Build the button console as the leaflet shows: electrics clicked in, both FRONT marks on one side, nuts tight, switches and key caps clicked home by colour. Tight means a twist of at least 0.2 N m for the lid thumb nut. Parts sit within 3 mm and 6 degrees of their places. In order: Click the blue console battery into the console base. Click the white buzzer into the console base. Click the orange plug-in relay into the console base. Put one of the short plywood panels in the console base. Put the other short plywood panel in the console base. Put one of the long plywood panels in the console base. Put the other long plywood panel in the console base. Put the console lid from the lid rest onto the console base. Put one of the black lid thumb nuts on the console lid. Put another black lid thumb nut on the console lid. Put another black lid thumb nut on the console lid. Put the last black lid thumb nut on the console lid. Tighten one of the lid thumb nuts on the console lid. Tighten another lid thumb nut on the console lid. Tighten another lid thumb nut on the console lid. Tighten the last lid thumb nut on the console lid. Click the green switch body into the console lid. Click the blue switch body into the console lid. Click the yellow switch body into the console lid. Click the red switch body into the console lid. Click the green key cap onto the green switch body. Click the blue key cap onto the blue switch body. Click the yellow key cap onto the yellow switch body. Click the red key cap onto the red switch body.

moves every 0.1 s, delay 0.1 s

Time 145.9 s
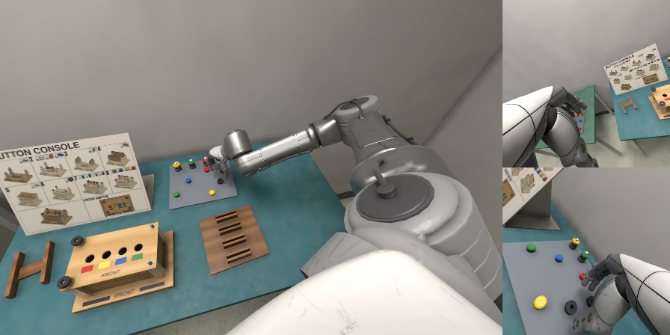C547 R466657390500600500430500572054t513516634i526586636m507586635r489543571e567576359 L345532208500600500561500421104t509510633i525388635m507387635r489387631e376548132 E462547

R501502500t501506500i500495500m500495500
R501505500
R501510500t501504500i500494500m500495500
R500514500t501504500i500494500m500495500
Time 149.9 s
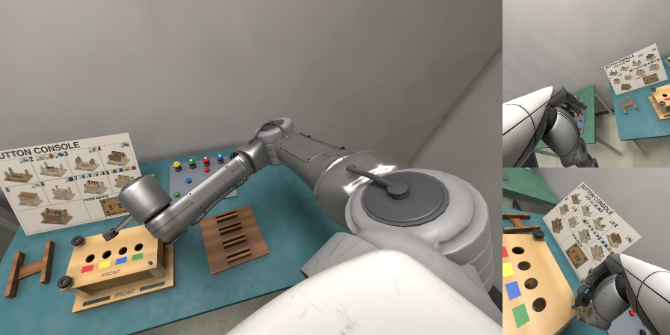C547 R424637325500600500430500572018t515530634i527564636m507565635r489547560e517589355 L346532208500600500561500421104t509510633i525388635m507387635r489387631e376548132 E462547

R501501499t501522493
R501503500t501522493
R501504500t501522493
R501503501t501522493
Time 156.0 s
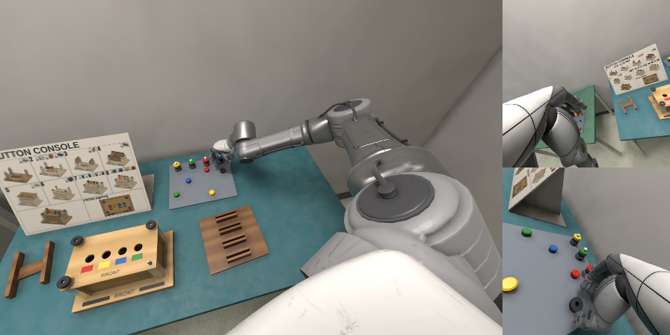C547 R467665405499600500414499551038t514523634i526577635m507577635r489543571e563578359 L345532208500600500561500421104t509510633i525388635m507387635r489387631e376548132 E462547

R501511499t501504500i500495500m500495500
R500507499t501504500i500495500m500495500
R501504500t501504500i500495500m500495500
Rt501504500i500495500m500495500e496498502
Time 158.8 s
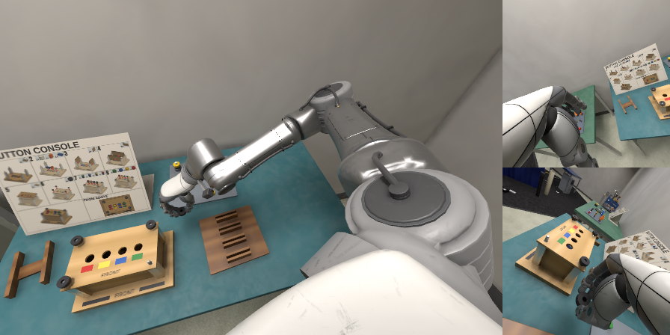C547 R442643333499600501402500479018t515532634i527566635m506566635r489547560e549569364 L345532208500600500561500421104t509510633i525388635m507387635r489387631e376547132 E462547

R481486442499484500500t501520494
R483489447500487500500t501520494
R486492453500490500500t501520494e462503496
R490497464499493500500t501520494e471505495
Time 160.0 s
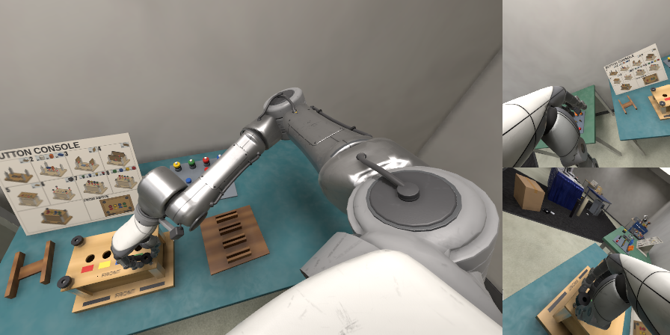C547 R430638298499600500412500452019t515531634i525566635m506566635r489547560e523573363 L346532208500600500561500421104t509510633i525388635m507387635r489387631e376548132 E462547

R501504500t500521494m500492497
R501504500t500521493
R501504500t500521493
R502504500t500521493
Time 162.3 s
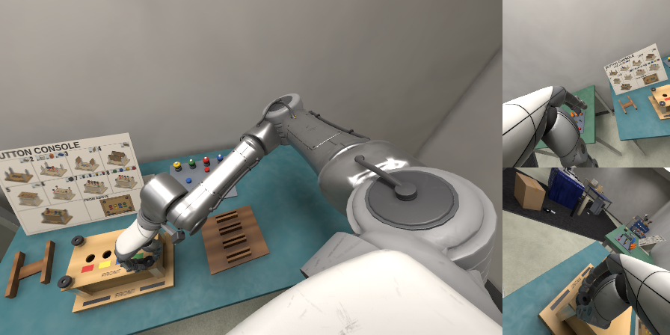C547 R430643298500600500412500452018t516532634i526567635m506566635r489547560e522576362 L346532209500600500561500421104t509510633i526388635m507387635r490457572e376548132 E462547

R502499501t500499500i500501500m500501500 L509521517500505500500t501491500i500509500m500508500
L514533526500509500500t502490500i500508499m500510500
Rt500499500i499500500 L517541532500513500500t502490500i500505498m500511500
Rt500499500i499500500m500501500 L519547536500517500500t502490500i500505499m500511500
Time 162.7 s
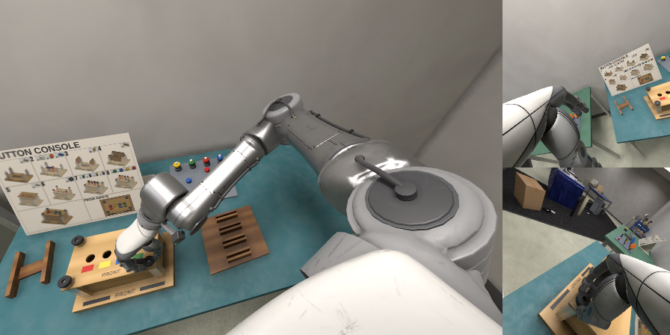C547 R430643298500600500412500452022t515530634i526569636m506568635r489547560e523576362 L349543217500600499554499416084t511498634i526399636m506397635r489457572e376552132 E462547

R502499500500501500500t499497500i499502500m500503500 L520550538501519500500t502490500i500507500m500511500
R501500500500511500500t499494500i500507499m500508500r500499503 L521551539501521500500t502489500i500510500m500511500
R501500500500521500500t499491500i500512499m500511500r500497506 L521551539501523500500t502490500i500511500m500511500
R502499499500527501500r500497507 L521551539502524500500t501492500i500511500m500505500
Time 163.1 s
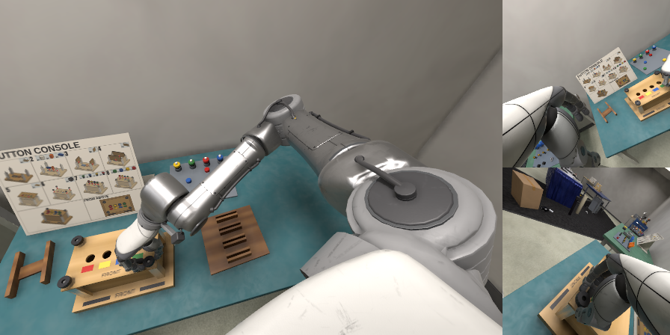C547 R430643298501600500410501457028t515528634i525572636m506572635r489547561e523578361 L356562231500600498532499405063t512487634i526406635m506410635r489457572e376556133 E462547

R502498499500528501500i500505500r500498507 L521551539502525500500t500498500i500505500m500505500e490496513
R501498499500528501500 L521551539502525500500t500498500i500505500m500504500
R501498499501526501500r500500503e498519491 L520551539502525500500i500501500m500502500e481494526
R501498499501517500500e495517488 L519551539502525500500t501487498i499507499m500506498r500499498e478515535
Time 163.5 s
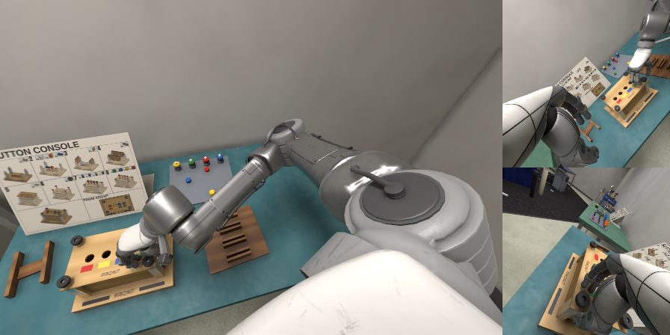C547 R430642298500600499400500499044t514521634i525581635m506581635r489543570e525594354 L365586249500600498493498400046t514480634i526417635m506419635r489457572e369552141 E462547

R501499500501507500500 L519552539502525500500t500499500i500502500m500501500r500499500e478541542
L520552540502524500500t500494499i500504500m500504499r500500499e481556549
R501499500 L521551541502523500500t499506501i501499501m500498501r500501501e487558551
L521551540501521500500
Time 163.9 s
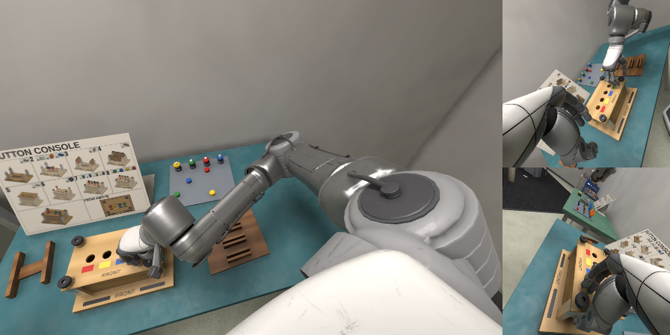C547 R430642298500600500401500510044t514521634i525581635m506581635r489543571e525598352 L372608265500600499459499409037t515474633i525421635m506422634r489456571e361572160 E462547

L520551538501519501500i500498500
L518548534501516501500
L516542529501513501500
L512534521501509501500
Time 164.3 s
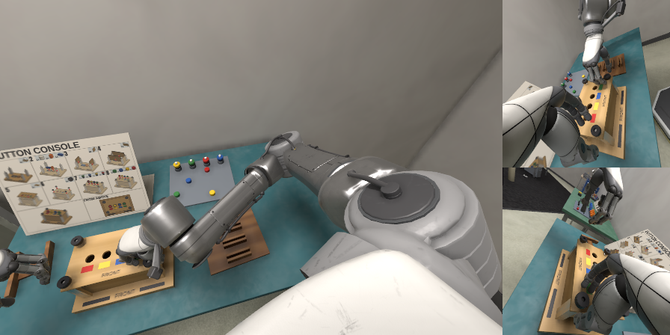C547 R430642298500600500400500510044t514521634i525581635m506581635r489543571e525598352 L379627279500600499439499421043t514479634i526420635m506420635r489457571e361586174 E462547

L508525514501506501500
L505513506
hold
hold
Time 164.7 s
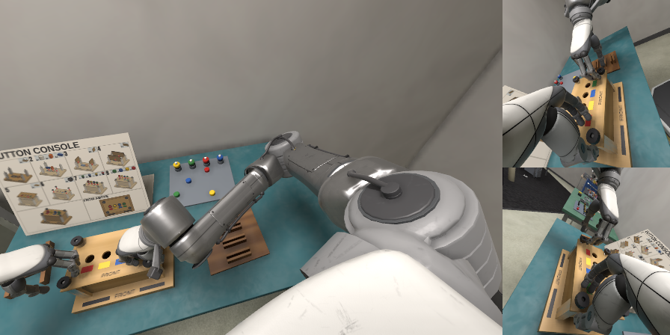C547 R430642298500600500400500510044t514521634i525581635m506581635r489543571e524598352 L382638285500600499431499428043t514479634i526419635m506420635r489457571e363593182 E462547

hold
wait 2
R502500500
L502498500
hold
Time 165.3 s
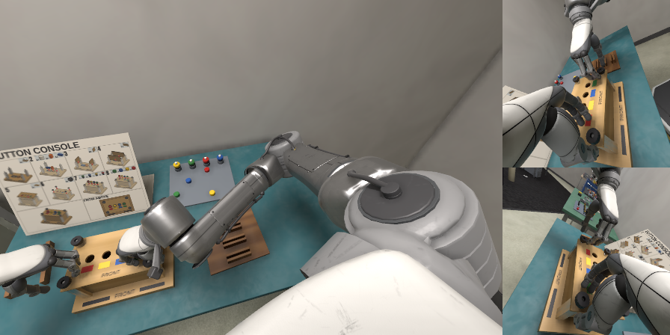C547 R431642298500600500400500510044t514521634i525581635m506581635r489543571e525598352 L382638285500600500431499427043t514479634i526419635m506420635r489457571e363593182 E462547

hold
hold
R501500499 L500507499
L499514499
L500512499
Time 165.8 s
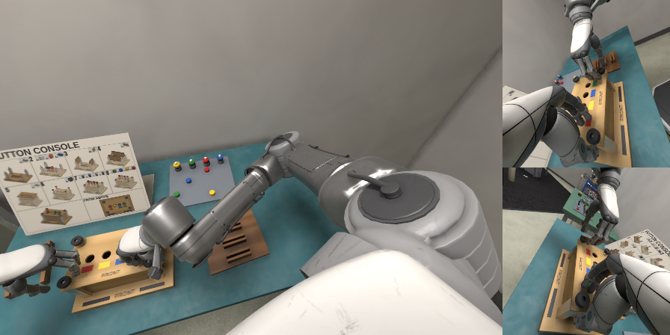C547 R430642298500600500400500510044t514521634i525581635m506581635r489543571e524598352 L382640285500600500431499427043t514479634i526419635m506420635r489457571e363594182 E462547

R502500498 L503504499
R508500491 L514499499
R514499486 L522498500
R513499496 L512499504
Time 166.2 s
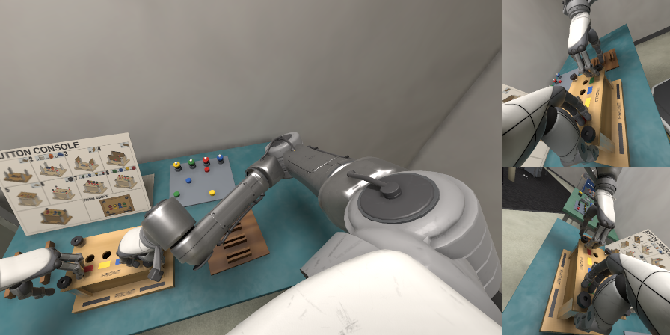C547 R432643296500600500401500510044t514521634i525581635m506581635r489543571e525599351 L384642285500600500431499427043t514479634i526419635m506420635r489457571e364595182 E462547

R509499512 L495499510
R507500522m500494499 L486499515
R503500524i500499500m500493499e513485511 L485499515
R487500519i499494500m500495499 L482499502t501497500
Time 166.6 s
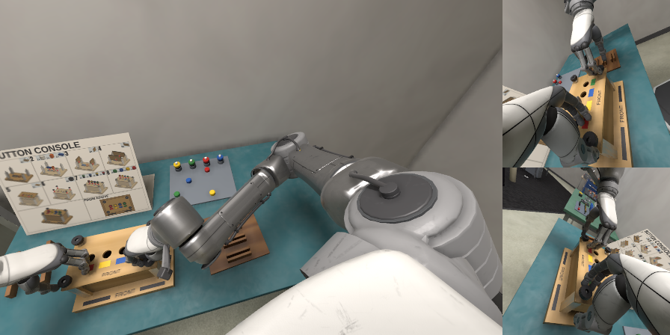C547 R435642299500600500400500509048t514521634i527586635m507583636r489543571e530598353 L384643289500600500431499427046t513482634i526419635m506420635r489457571e364596186 E462547

R473499508i499492500m500499500 L480499485
R477498492i500498500m500501500 L490499477
R490498482 L505499478
R498499478i500501500 L515499481
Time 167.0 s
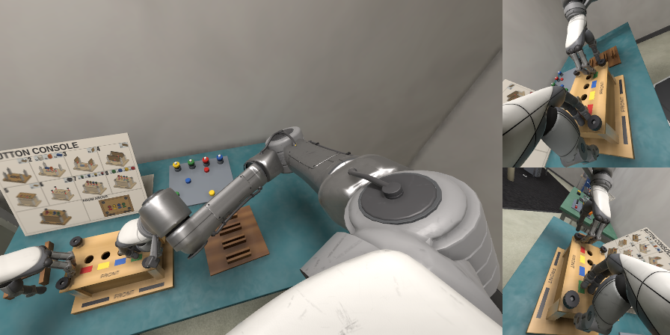C547 R427643302500600500400500510043t514521634i526579635m507579635r489543571e524595353 L377642285500600500431500427044t514479634i525417635m506420635r489457571e363593181 E462547

R502499479i500501500 L519499485i500506500
R515499483t501505500 L524500500i500505500
R527500490500500500500t501506500 L524500516500501499500i500501500m501505499
R525500505t500502500 L511499522
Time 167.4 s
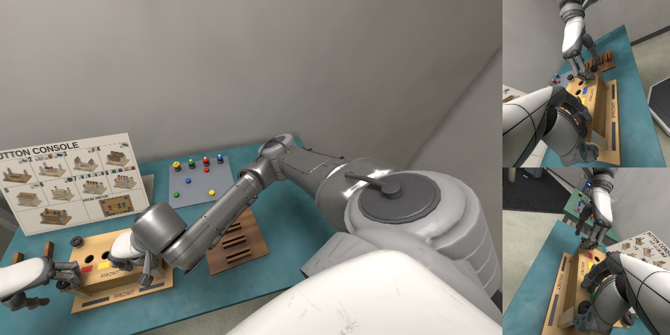C547 R428642294500600500400500510045t513519634i526580635m507580635r489543571e521599350 L384642280499600500431499427043t514479634i525420635m506418635r489457571e364594177 E462547

R514500518e519489510 L495499519i500499500m501500500
R507500524t500499500 L487499516
R502500523m499494499 L485499514m500499500
R487500517i498494500 L482498501
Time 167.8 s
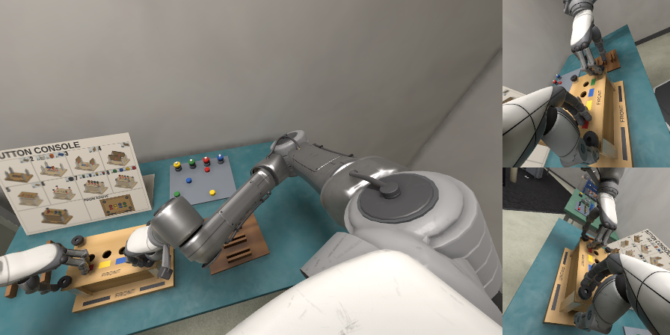C547 R435642299500600500400500509046t514521634i527586636m507582635r489543571e529597353 L384643288500600500431500428046t513482634i525420635m507420635r489457571e364596186 E462547

R473500508i498493500 L480498485
R477499493i500498500m500501500 L490499477
R490498482i500501500 L505500478
R498498478 L516499481
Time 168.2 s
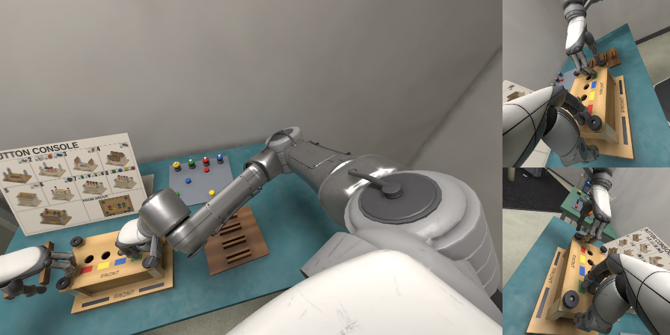C547 R427643302500600500400501510043t514521634i525579636m506580635r489543571e524595353 L377642285500600500431500428045t514479634i525418636m507419635r489457571e363593181 E462547

R502499479i500501500 L519499485i500506500
R515499483t501505500e502505497 L524500500m500503500
R527499490t501506499 L524500516i500501500m500505500
R525500505t500502500 L511499522i500499500m500502500
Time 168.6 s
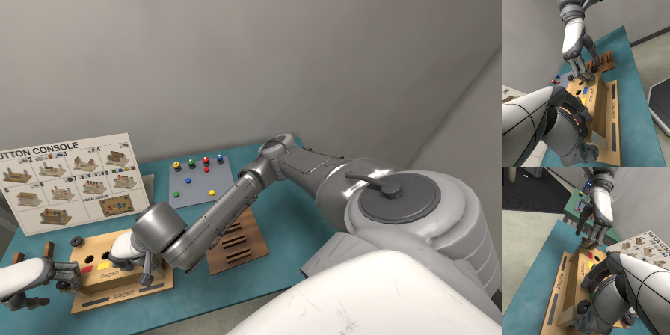C547 R428643294500600500400500510045t513519634i525581636m506581635r489543571e521599351 L384643281500600500431500428044t514479634i525420636m507418635r489457571e364594177 E462547

R515501517 L495499519m500500499
R507501523m500496500 L487499516m500499500
R502500523 L485499514m500499500
R487500518i498494499m500498500 L482499501
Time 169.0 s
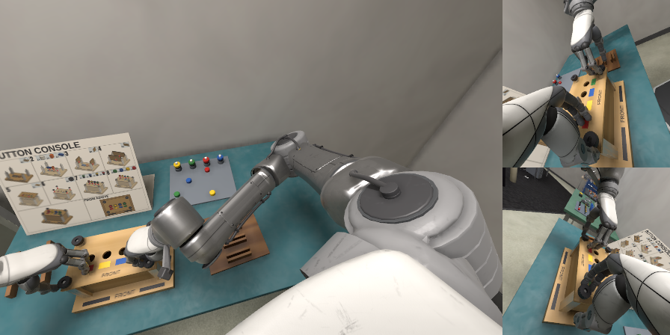C547 R435643299500600500400500509047t514521634i527586636m507582635r489543571e529597353 L384643288500600500431500428047t513482634i525419636m507420635r489457571e364596186 E462547

R473499508i499494499 L480499485
R477499493i500499500 L490499477e501497481
R490498482e481503495 L505499478
R498499478m500501500 L516499481
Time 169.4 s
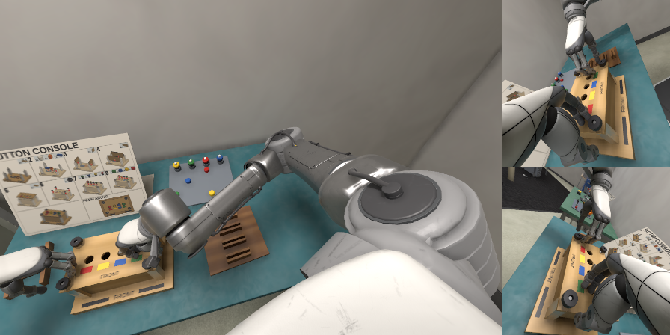C547 R427643301501600500400501510043t514521634i525580635m507580635r489543571e523596352 L377643284500600500431501428045t514479634i525416636m507419635r489457571e364594180 E462547

R502499479 L520499485i501505499
R515499482 L524500500
R527499489t501505499 L524500516m501504500
R525500504 L511499522m500501500
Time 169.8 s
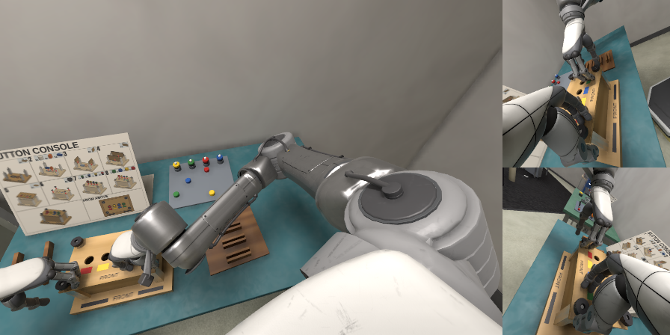C547 R430643294500600500400500510045t514520634i525580635m507581636r489543571e523599351 L385643282500600500431500428043t514479634i526420635m507419635r489457571e365596180 E462547

R514500518t500501500 L495498519
R507500523t500499500m500498499 L486499517
R502500523 L484499514
R487500517i499494499m500499500e494488505 L482499500
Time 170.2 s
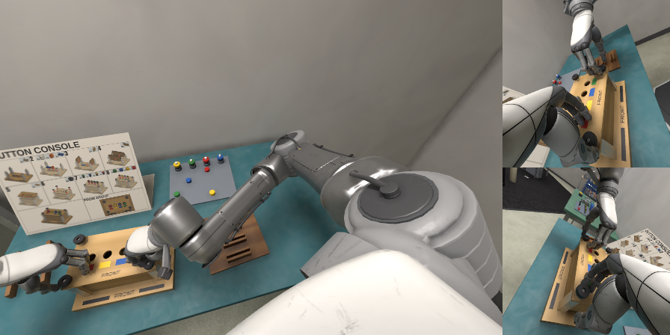C547 R435643300500600500400500510046t514521634i526585636m507581635r489543571e531596354 L383643289500600500431500428045t513481634i526420635m507420635r489457571e364596187 E462547

R473499507 L480498485
R476499492i500499500 L490499478
R490499482i500501500 L505500479
R498499479 L516499480
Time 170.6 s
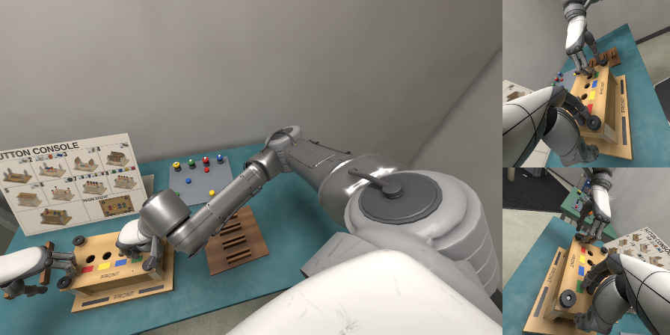C547 R427643301501600500400501510043t514521634i526580635m507580635r489543571e522596352 L377643284500600500431501428046t514479634i526415635m507420635r489457571e364594180 E462547

R503499479i500501500 L519499484i499506500
R516499482 L523500500i499504500
R527499489t501505500 L524500516i500501500m501503499
R524500504 L511499522i500499500
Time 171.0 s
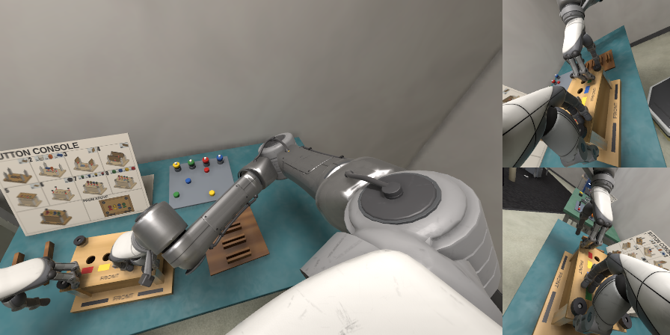C547 R429643294500600500400500509046t513519634i526581635m507580635r489543571e521599350 L384643281500600500431500428043t514479634i525420635m506418636r489457571e364595177 E462547

R514501517t500501500e519490510 L496499519
R507500523 L487499516
R502500523i499496500 L484499514m500499500
R486500516 L481499501
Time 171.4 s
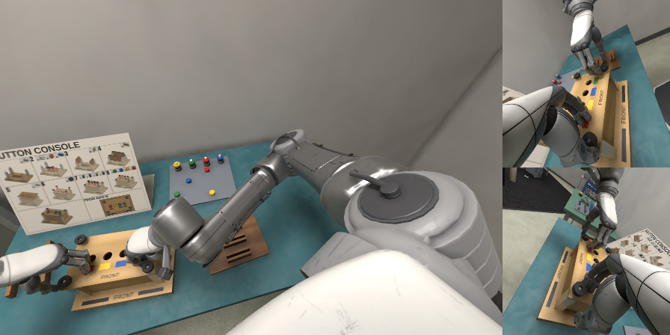C547 R435643300500600500400500510044t514521634i526582635m507580635r489543571e531595354 L383643289500600500431500428046t513482634i525419635m507420635r489457571e364596187 E462547

R472499507 L480499485
R476498493 L491499477
R490498482i500501500 L505499478
R499499478 L516499481
